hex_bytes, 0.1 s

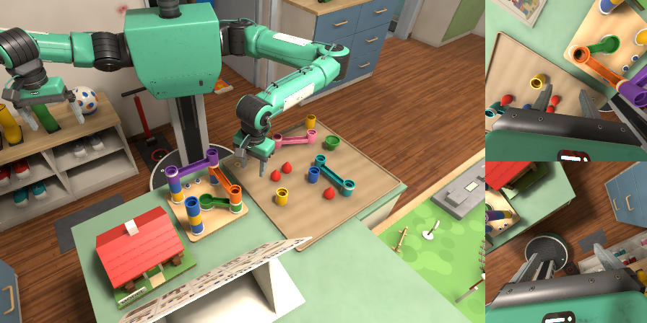R -514 491 641, 0 100 0, -97 0 -23, 110. L 25 643 605, 0 100 1, -83 -1 56, 55. Base. Camera 1561, -1 71 70, 100 1 0

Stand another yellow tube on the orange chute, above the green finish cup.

8008008008008008000007A57208927F781D76F808800800800
